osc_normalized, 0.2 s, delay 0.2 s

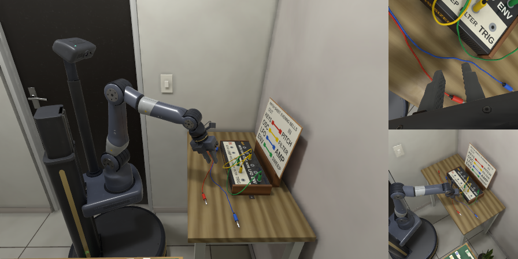R 444 -313 136, 39 -17 -90, 51 -78 37, 27. Base. Camera 19 -983 696, 39 80 -46, 90 -43 3

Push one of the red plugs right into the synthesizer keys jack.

[-0.145, 0.003, -0.041, -0.179, 0.307, 0.197, 0.51, 0.000, 0.000, 0.000]
